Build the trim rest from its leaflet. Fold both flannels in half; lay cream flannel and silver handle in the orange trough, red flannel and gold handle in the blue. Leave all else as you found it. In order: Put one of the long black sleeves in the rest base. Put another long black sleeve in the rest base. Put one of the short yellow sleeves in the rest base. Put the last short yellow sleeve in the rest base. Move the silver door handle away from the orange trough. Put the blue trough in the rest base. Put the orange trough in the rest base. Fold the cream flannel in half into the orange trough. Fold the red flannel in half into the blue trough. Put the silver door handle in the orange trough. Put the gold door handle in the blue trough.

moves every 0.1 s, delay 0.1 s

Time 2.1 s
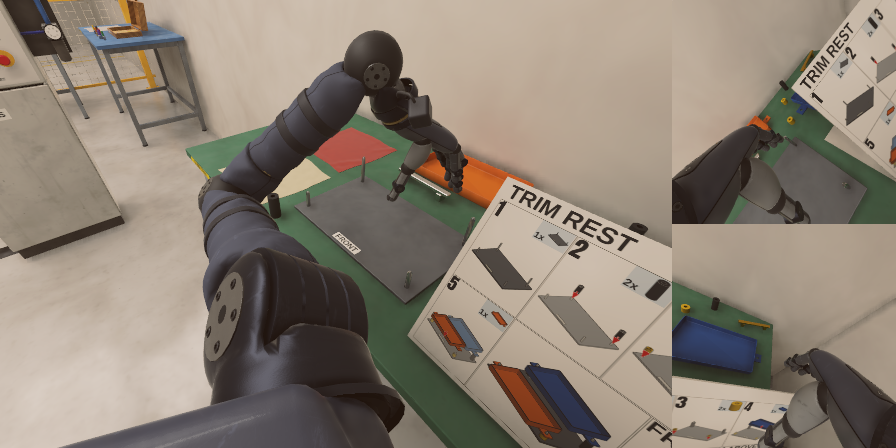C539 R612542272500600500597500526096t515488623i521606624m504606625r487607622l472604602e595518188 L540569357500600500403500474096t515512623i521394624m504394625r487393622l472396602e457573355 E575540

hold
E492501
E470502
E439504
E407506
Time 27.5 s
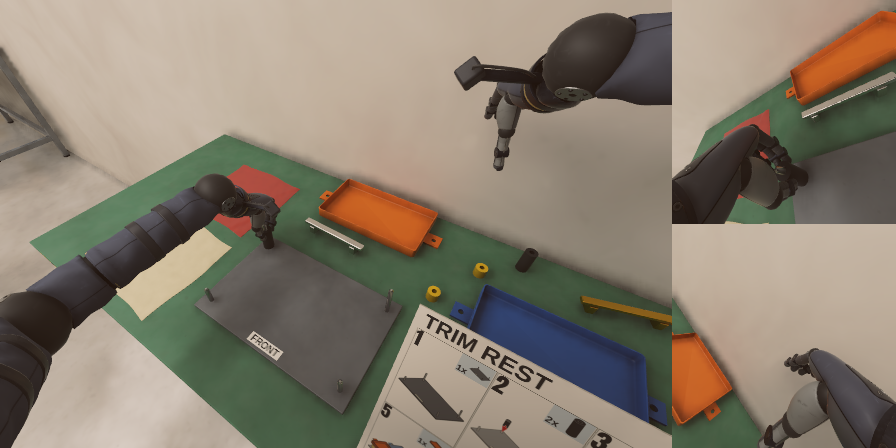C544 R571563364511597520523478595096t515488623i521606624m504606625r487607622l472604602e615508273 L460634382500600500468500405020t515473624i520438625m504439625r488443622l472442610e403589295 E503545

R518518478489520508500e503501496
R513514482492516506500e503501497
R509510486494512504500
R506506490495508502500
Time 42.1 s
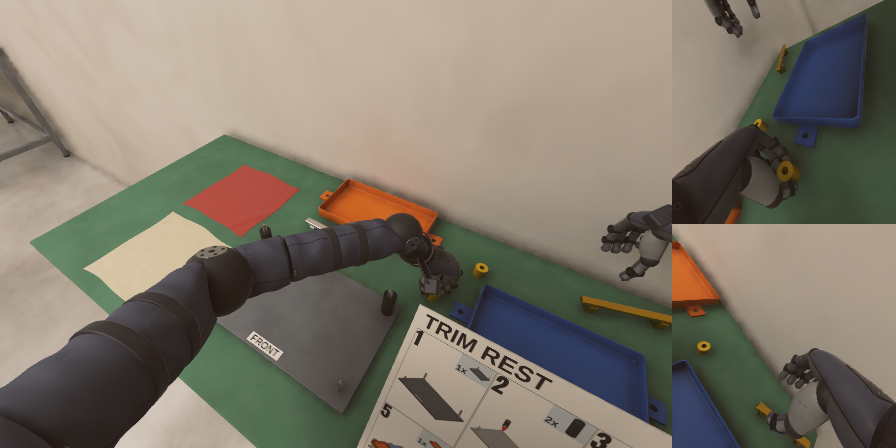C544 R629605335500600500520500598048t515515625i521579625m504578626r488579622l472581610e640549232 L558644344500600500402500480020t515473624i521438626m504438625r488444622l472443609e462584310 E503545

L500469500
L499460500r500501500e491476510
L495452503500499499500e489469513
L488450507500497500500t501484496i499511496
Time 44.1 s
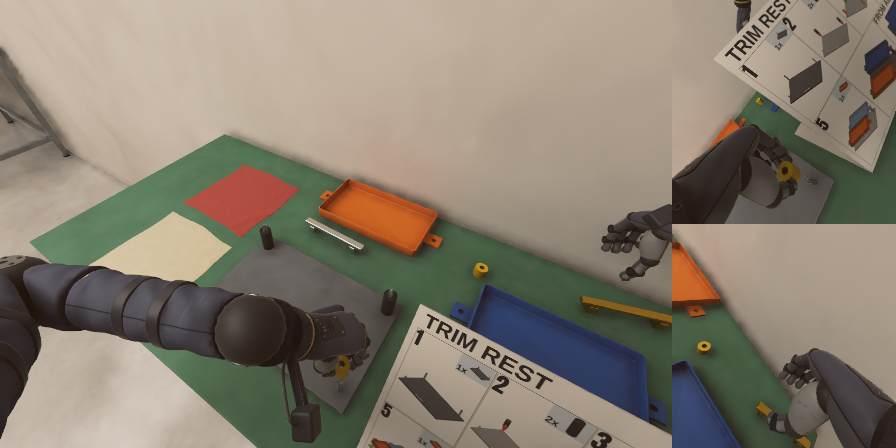C544 R629605335500600500520500598048t515515625i521579625m504578626r488579622l472581610e641549232 L504624295500600501410501456019t514473625i521438626m504439625r488445622l472444609e403578302 E503545

L500513499
L500504500
hold
hold
L501503499t504479494
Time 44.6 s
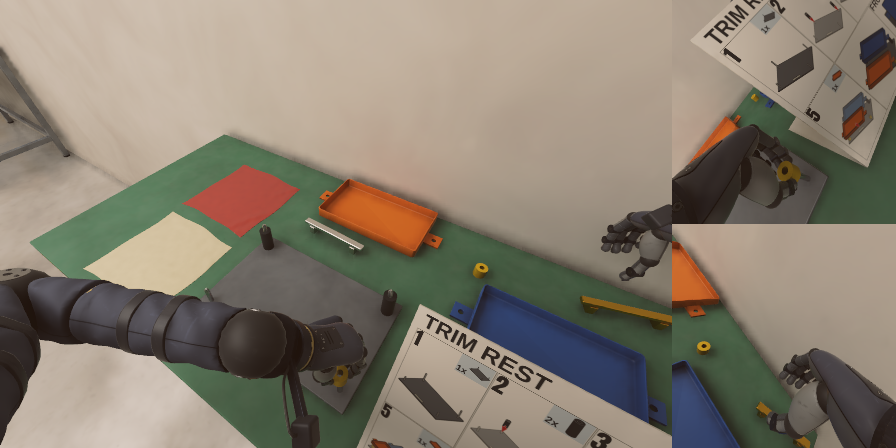C544 R629605335500600500520500598048t515515625i521579625m504578626r488579622l472581610e640549232 L504629295500600500410500456019t514473625i521438626m504439625r488445622l472444609e402582299 E503545

L502507499500499500500
L501508499
L500508500
L500510500
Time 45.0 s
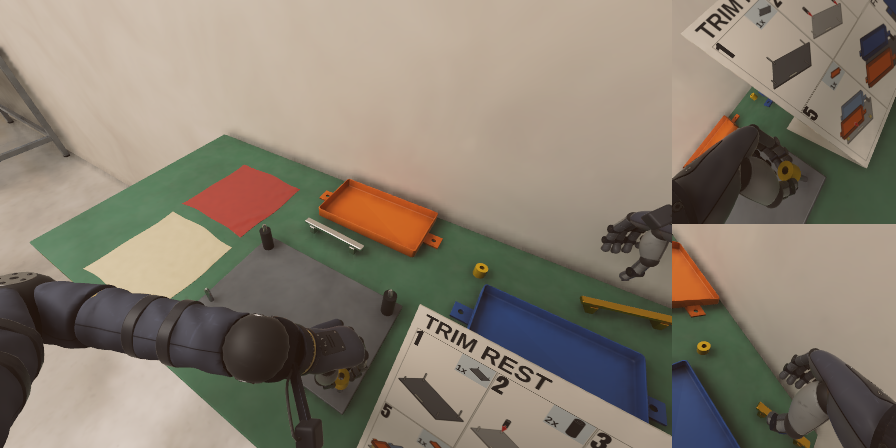C544 R629605335500600500520500598048t515515625i521579625m504578626r488579622l472581610e640549232 L505631295500600500411500455019t516473625i521438626m504439625r488445622l472444609e403584299 E503545

L500513500
L500517500
L500520500
L500516500
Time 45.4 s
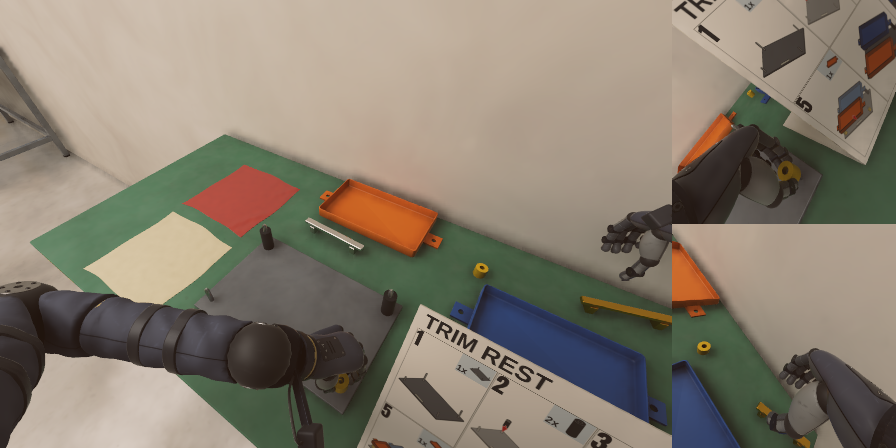C544 R629605335500600500520500598048t515515625i521579625m504578626r488579622l472581610e641549232 L505637295500600500411500455019t516473625i521438626m504439625r488445622l472444609e403587297 E503545

L500510500t501479494i499514495
L500505500
hold
hold
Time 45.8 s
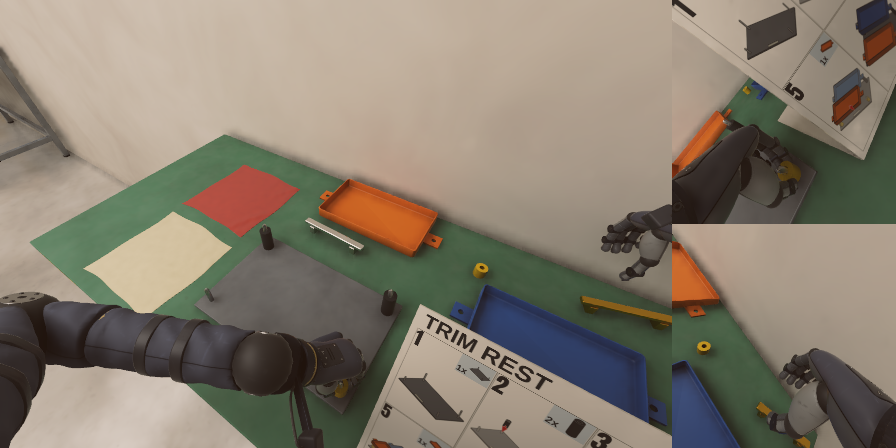C544 R629605335500600500520500598048t515515625i521579625m504578626r488579622l472581610e640549232 L504642295500600500411500455019t515473625i522439626m504439625r488445622l472444609e402589295 E503545

Lt501484496i499510497m500505498
Lt500494499i500503499m500502499
Lt500501500i500499500m500499500r500499500l500499500
L500499500t500502500i500498500m500498500r500497500l500497500
Lt500503500i500497500m500497500r500496500l500496500
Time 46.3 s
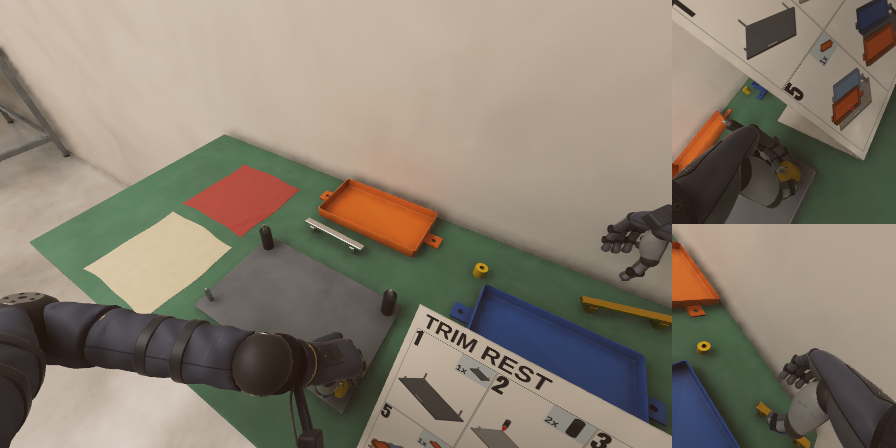C544 R629605335500600500520500598048t515515625i521579625m504578626r488579622l472581610e640549232 L504642295500600500411500455021t515474625i522438626m504438625r488445622l472443609e402589295 E503545

Lt500504500i500496500m500496500r500495500l500495500
Lt500510499i500487499m500488500r500486500l500484500
Lt500510499i499486499m500486500r500481500l499484501
Lt500506500l500487501
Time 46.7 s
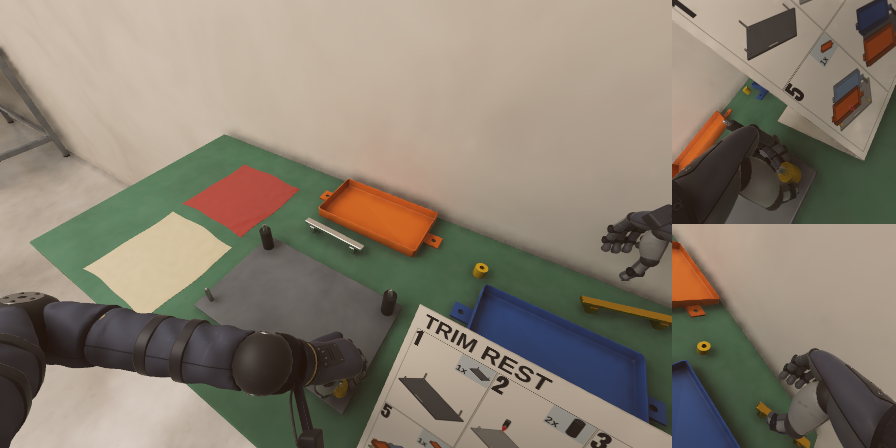C544 R629605335500600500520500598048t515515625i521579625m504578626r488579622l472581610e640549232 L505642295500600500411500455032t515479625i522432626m504433626r488438622l472436609e402589295 E503545

Lr500490500l501491500
Li500499500
hold
hold
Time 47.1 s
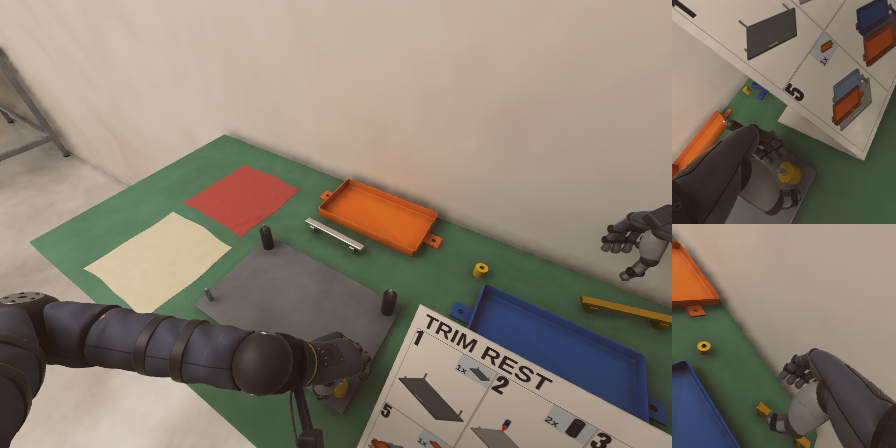C544 R629605335500600500520500598048t515515625i521579625m504578626r488579622l472581610e640549232 L505642295500600500411500455049t515485625i521421625m504422625r488422622l473421610e402589295 E503545

hold
L500498500
L500490500
L501480501e501488509
L502471508500499500500
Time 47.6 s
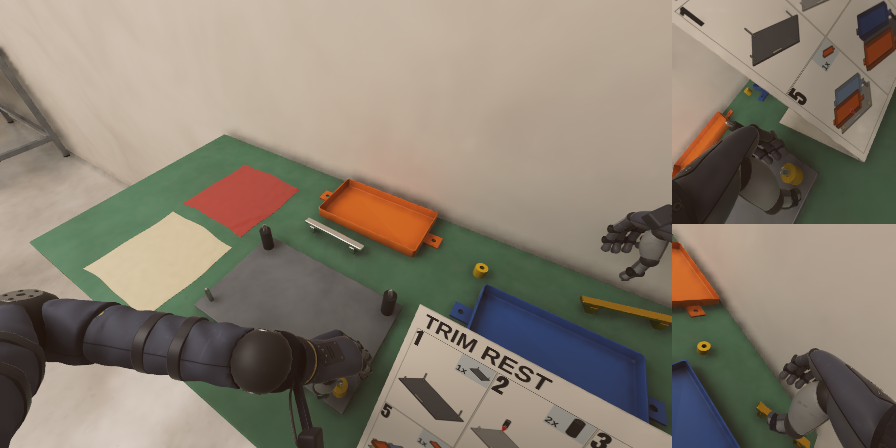C544 R629605335500600500520500598048t515515625i521579625m504578626r488579622l472581610e640549232 L505639295500600500411500455049t515485625i521421625m504421625r488421622l473420610e402588296 E503545

L505467517500498500500
L509470532500496500500
L512475545499495500500
L514482552499494500500
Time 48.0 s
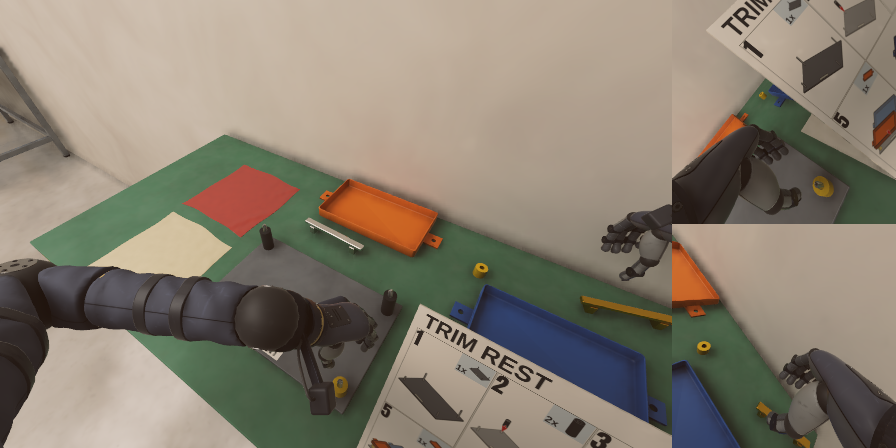C544 R629605335500600500520500598048t515515625i521579625m504578626r488579622l472581610e640549232 L508626306500600500413500451049t515485625i521421625m504421625r488421622l473420610e405580302 E503545

L515489556500493500500e518486515
L516492557500493500500e520488515
L516492556501493500500e522490514
L515492556501493500500
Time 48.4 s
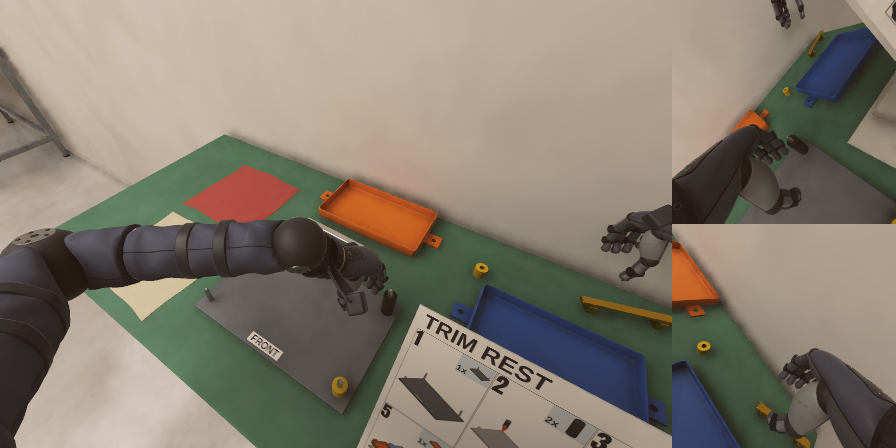C544 R629605335500600500520500598048t515515625i521579625m504578626r488579622l472581610e640549232 L515621330500600499418499442049t515485625i521421625m504421625r488421622l473420610e413574309 E503545

L515492556501493499500
L515493555500493499500
L515492554500493500500
L513493548501494500500
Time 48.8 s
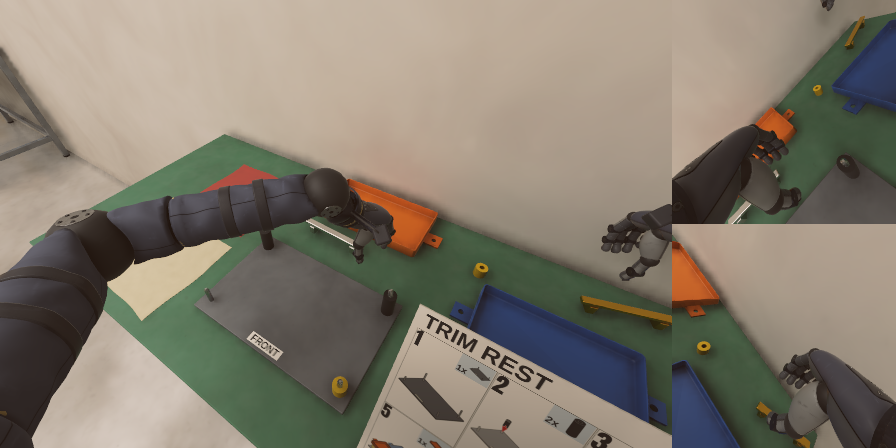C544 R629605335500600500520500598048t515515625i521579625m504578626r488579622l472581610e641549232 L522617355500600499425499434049t515485625i521421625m504421625r488421622l473420610e425571314 E503545

L511495541501494500500e527492507
L508496533501495500500e523492505
L506497524501497500500
L503498513
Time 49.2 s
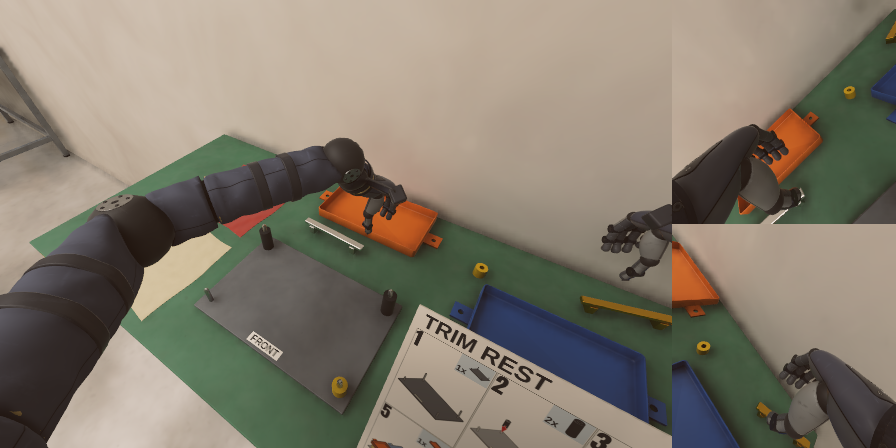C544 R629605335500600500520500598048t515515625i521579625m504578626r488579622l472581610e640549232 L526615372500600499430499428049t515485625i521421625m504421625r488421622l473420610e437567317 E503545

hold
L500500500
hold
B500500499
B500500491
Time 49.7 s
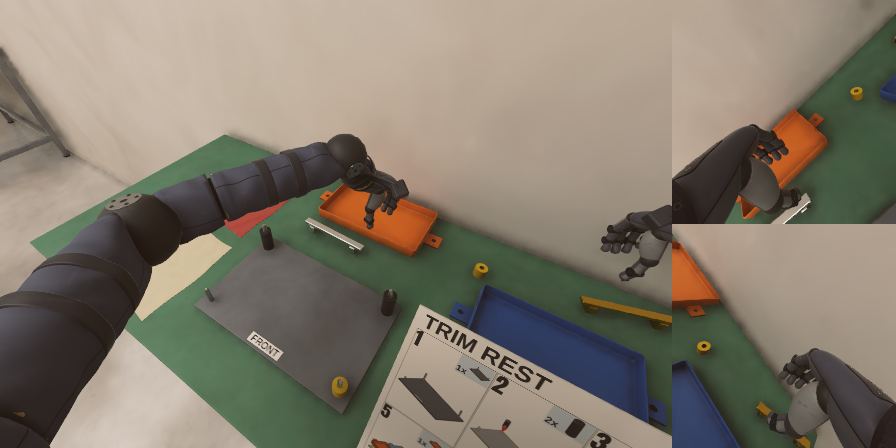C544 R629605335500600500520500598048t515515625i521579625m504578626r488579622l472581610e640549232 L527615374500600499431500428049t515485625i521421625m504421625r488421622l473420610e440567317 E503545

B500500475
R502500498 L501500499 B500500458
L503500498 B500500445
B500500438
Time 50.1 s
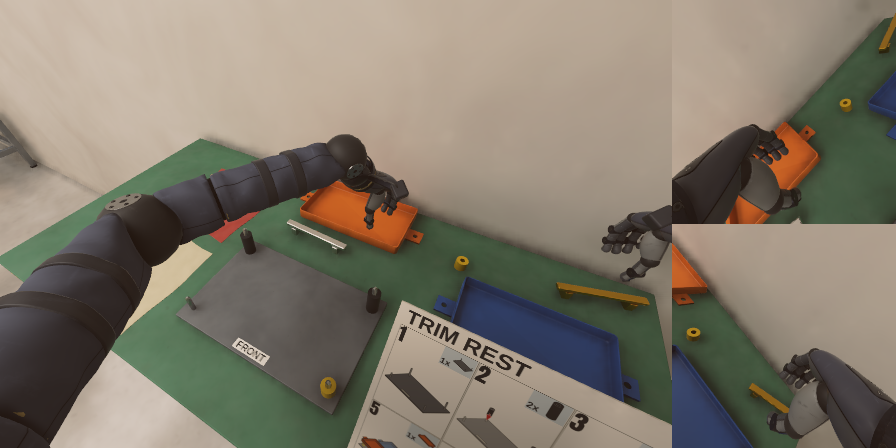C544 R630605334500600500520500598048t515515625i521579625m504578626r488579622l472581610e641549235 L527615374500600499431500428049t515485625i521421625m504421625r488421622l473420610e438567316 E503545

R501500499 L502499499 B500500435
B500500438
B500500447
L498500500 B500500460
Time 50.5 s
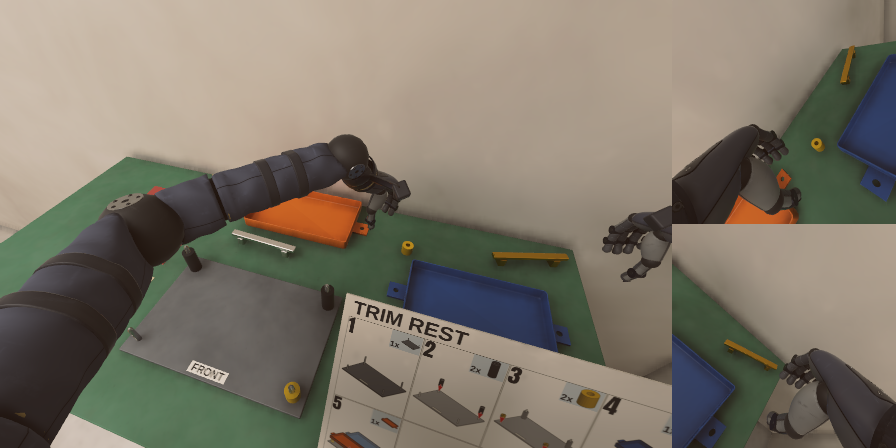C544 R630605334500600500520500598048t515515625i521579625m504578626r488579622l472581610e640549234 L528615374500600499431499428049t515485625i521421625m504421625r488421622l473420610e438567316 E503545

B500500475
R498500501 L497500501
R497499502 L496500501
hold
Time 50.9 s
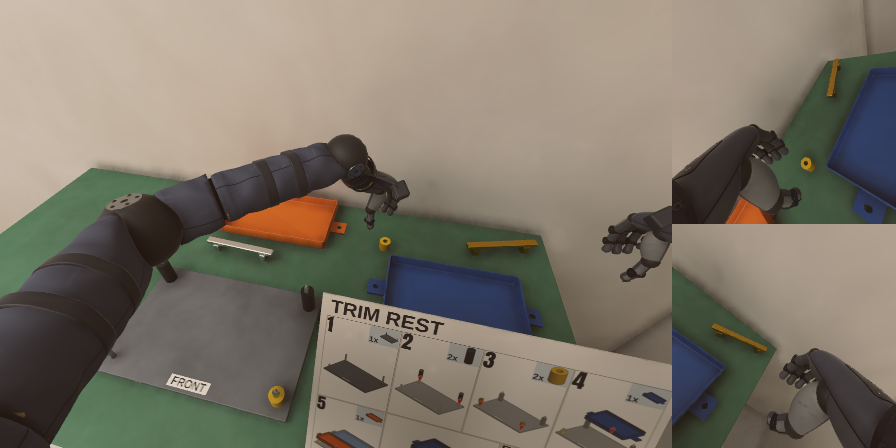C544 R629605334500600500520500598048t515515625i521579625m504578626r488579622l472581610e640549232 L527615374500600500431499428049t515485625i521421625m504421625r488421622l473420610e440567318 E503545

L500500500
hold
hold
hold
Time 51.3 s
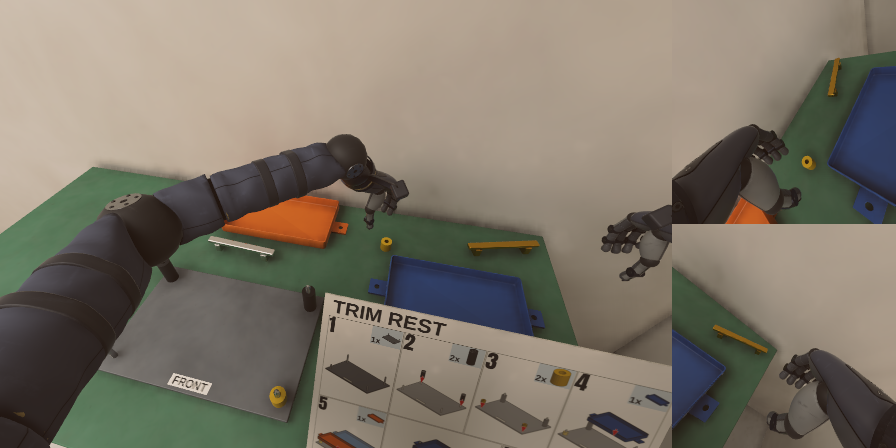C544 R629605335500600500520500598048t515515625i521579625m504578626r488579622l472581610e640549232 L527615374500600499431500428049t515485625i521421625m504421625r488421622l473420610e440567317 E503545

R499500500
hold
hold
L506510505500495500500t500502500i500497500m500497500r500497500l500497500
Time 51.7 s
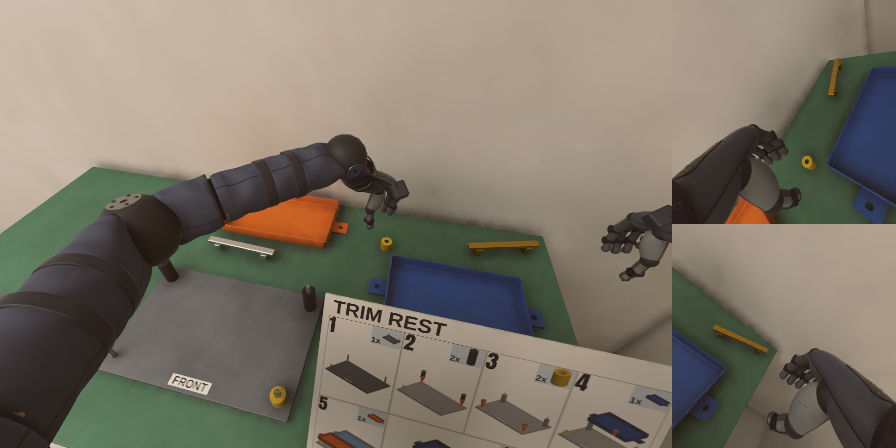C544 R629605335500600500520500598048t515515625i521579625m504578626r488579622l472581610e641549232 L527615374500600499431500428049t515485625i521421625m504421625r488421622l473420610e440567317 E503545

L512522511500489500500
L515528514500487500500i500498500
L516528514501487500500
L514523512501488500500
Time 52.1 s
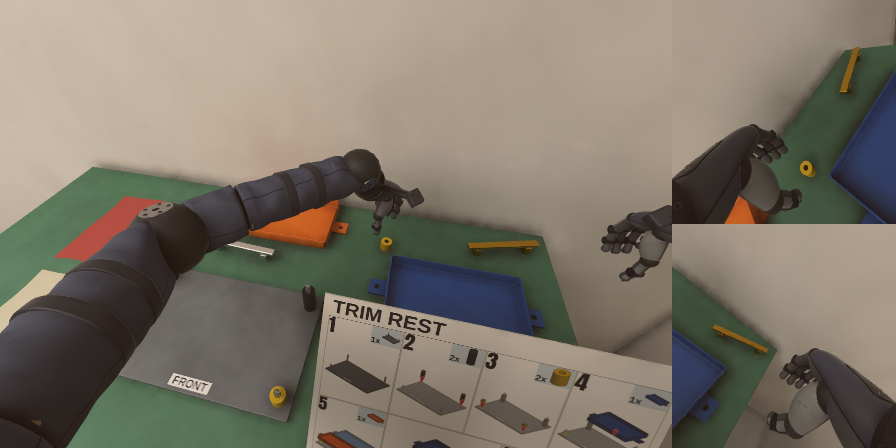C544 R629605334500600500520500598048t515515625i521579625m504578626r488579622l472581610e640549232 L532624379500600499442499418053t515487625i521419625m504419625r488418622l473417610e448570317 E503545

L510518509501491500500
L505510505501495500500
hold
hold
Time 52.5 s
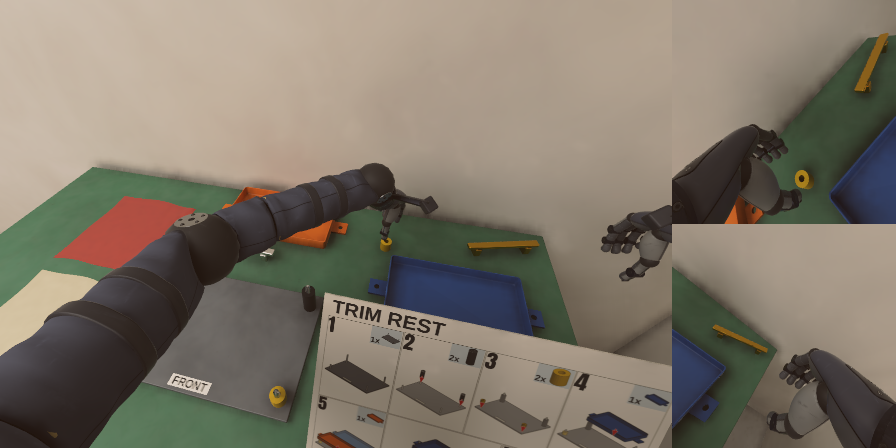C544 R629605334500600500520500598048t515515625i521579625m504578626r488579622l472581610e640549232 L536631382500600500452500412053t515487625i521419625m504419625r488418622l473417610e458573315 E503545

hold
L498509500t500494500i500505500m500505500r500505500l500503500
L497519499
L498524499i500505500m500505500r500505500l500503500
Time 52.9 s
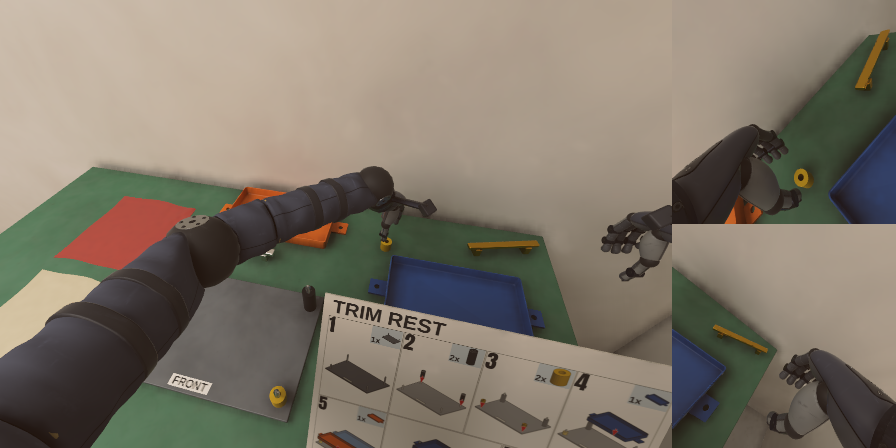C544 R629605335500600500520500598048t515515625i521579625m504578626r488579622l472581610e640549232 L535634382500600500452500412049t515485625i521421625m504421625r488421622l473418610e458574315 E503545

L500524499t500495500i500505500m500505500r500505500l500503500
L500521500t500495500i500505500m500505500r500506500l500503500
L500515500i500505500m500505500r500506500l500503500
L500507499t500495500i500505500m500505500r500506500l500503500
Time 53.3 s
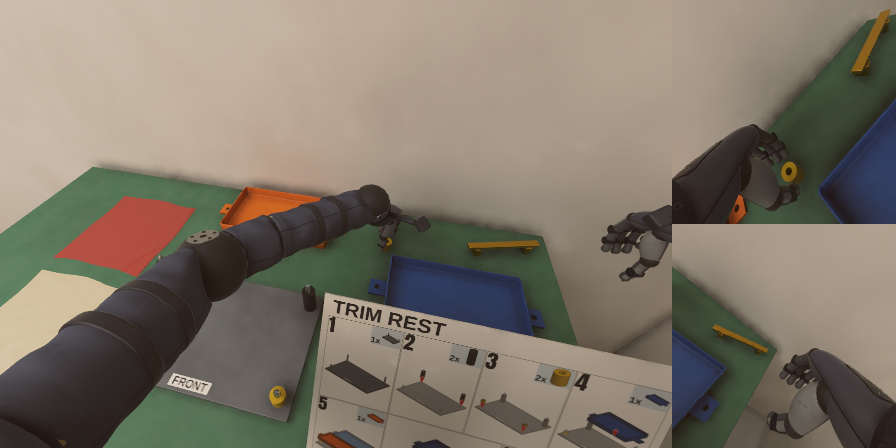C544 R629605334500600500520500598048t515515625i521579625m504578626r488579622l472581610e640549232 L535643382500600500452500412036t515478625i521427625m504427625r488427622l473422610e460579313 E503545

Lt500495500i500505500m500505500r500506500l500503500
Lt500494500i500505500m500505500r500506500l500504500
Lt500494500i500505500m500505500r500506500
Lt500494499i500505500m500505500r500506500l500504500
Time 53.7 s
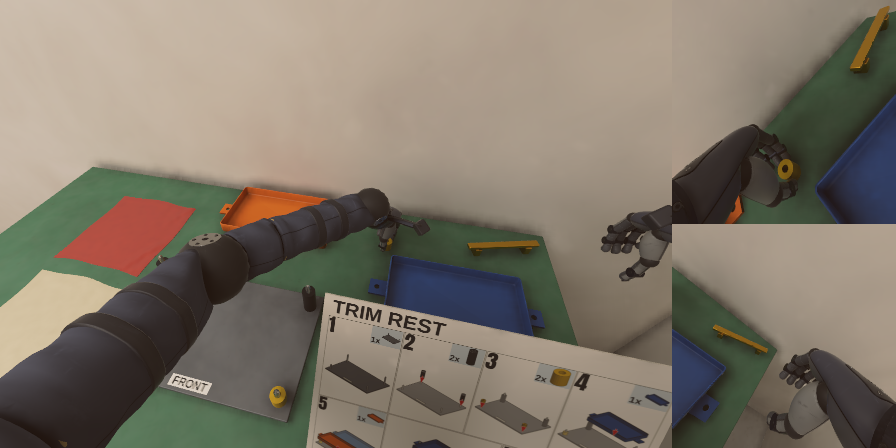C544 R629605334500600500520500598048t515515625i521579625m504578626r488579622l472581610e640549232 L535644381500600500452500412025t515473625i521433625m504433625r488435622l473426610e461580312 E503545

Lt500499499i500501500m500505500r500506500l500504500
Lm500506500r500506500l500504500
Lt501494498i500504499m500501499r500503500l500509500
Lt501485497i500508498m500501499l500510500
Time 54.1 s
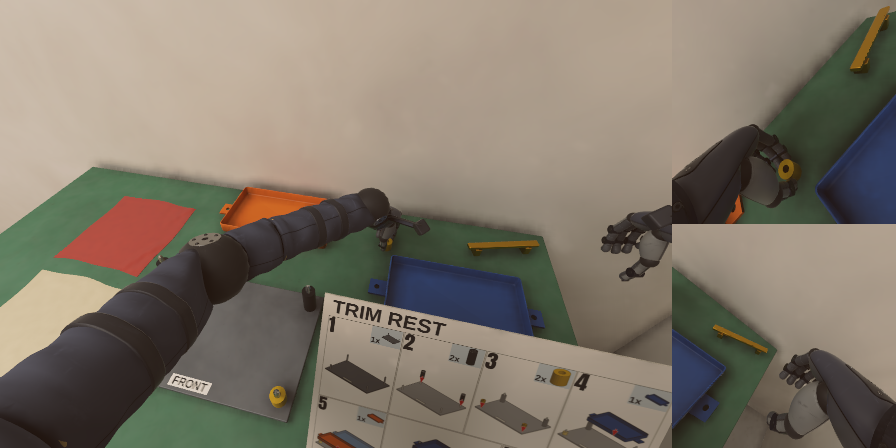C544 R629605334500600500520500598048t515515625i521579625m504578626r488579622l472581610e640549232 L535644382500600500452500412022t515473624i521434626m504439626r488442622l472431610e460580312 E503545

Lt501482496i500509498
L499499500t501484496m500503499
L496491499500498500500i499511497m500504498e492493504
L490483498500496500500t502486496
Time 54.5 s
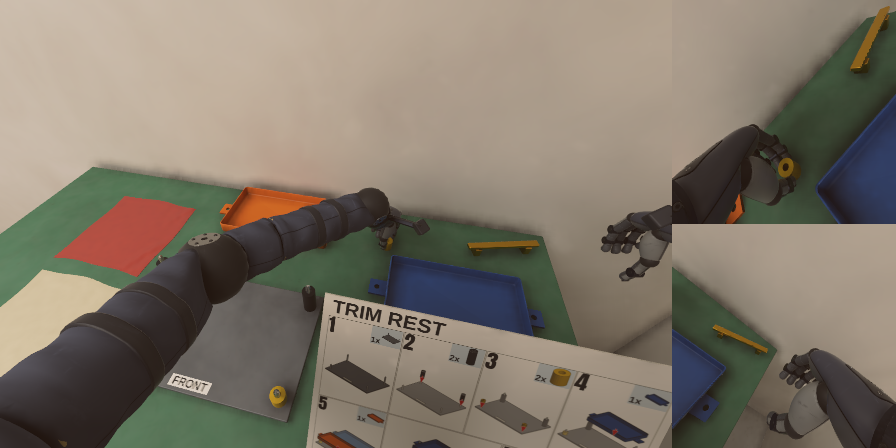C544 R629605334500600500520500598048t515515625i521579625m504578626r488579622l472581610e640549232 L535644381500600500452500412019t514469624i522434626m504437626r488442622l472440610e460580312 E503545

L477483495500491500500t502485495i499513496m500505498
L464486491500486500500t503483494
L453489488500482500500t503482494i499514496
L446491487499478500500t503481494m501505498e454499498
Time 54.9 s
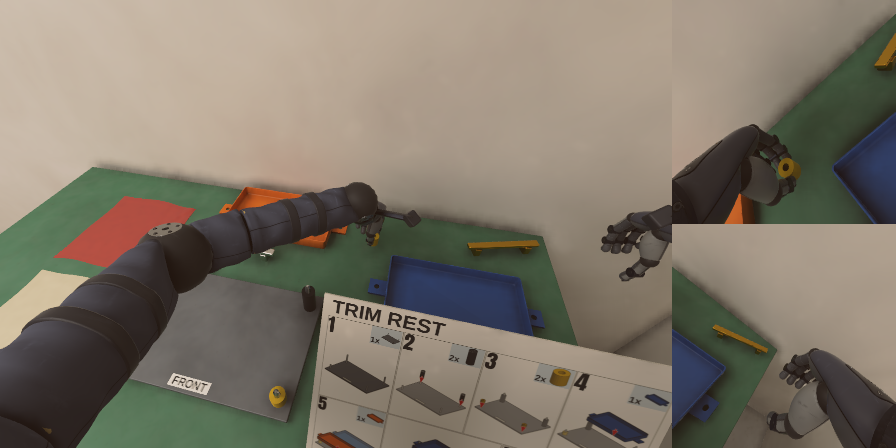C544 R629605334500600500520500598048t515515625i521579625m504578626r488579622l472581610e640549232 L523637379500600501467501405018t515469624i522434626m504437625r488442622l472440610e448577315 E503545

L442493486499477500500e454498495
L442493485499477500500e456499492
L442493484499476500500e460500490
L442494483499476501500e462500488
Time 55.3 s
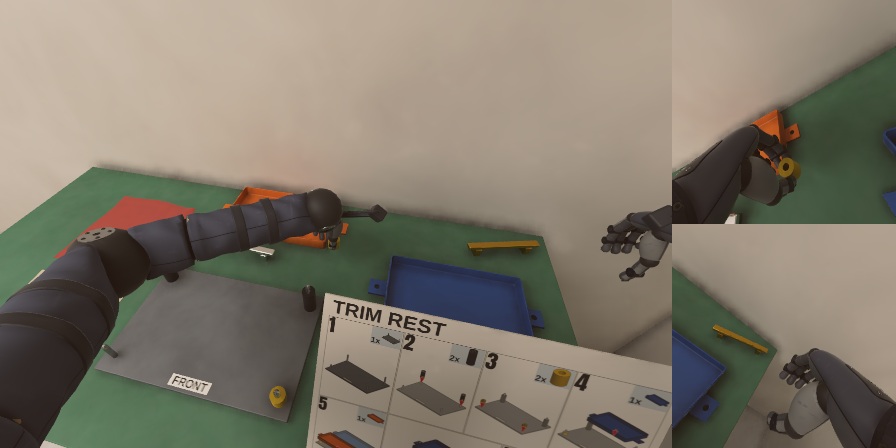C544 R629605334500600500520500598048t515515625i521579625m504578626r488579622l472581610e640549232 L498633372501600500502500400018t515469624i521434626m504437625r488442622l472440610e427577312 E503545

L442495480499477501500e463500486
L443495478499477501500e465500484
L445496476499476500500e466499482
L446497473499476500500e467499480
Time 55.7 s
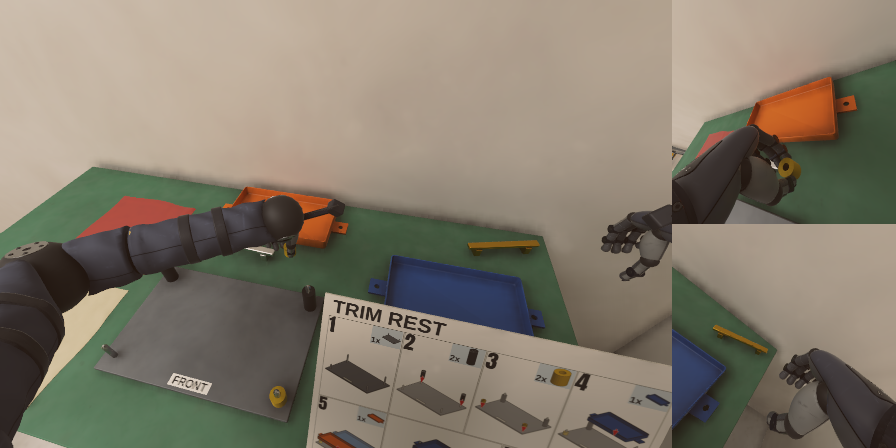C544 R629605335500600500520500598048t515515625i521579625m504578626r488579622l472581610e640549232 L473631364501600501537500407018t515469624i521434626m504437625r488442622l472440610e410577306 E503545

L446498471499477501500e468499479
L447498470499477501500e469498477
L448498469499477501500e469497475
L448499468499477500500e470496473
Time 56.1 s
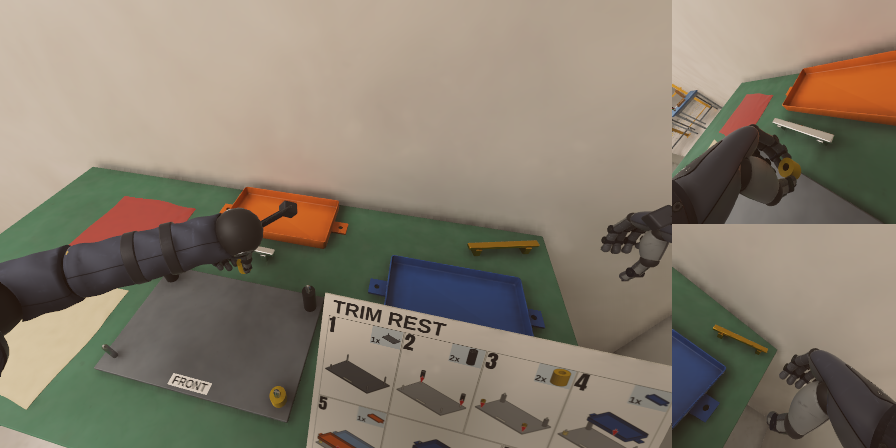C544 R629605335500600500520500598048t515515625i521579625m504578626r488579622l472581610e640549232 L449630351501600501567500426018t515469624i521434626m504437625r488442622l472440610e395577296 E503545

L449500466499477500500e471495471
L450499465499478501500e472493469
L451499464499478501500e473490468
L451500464499477500500
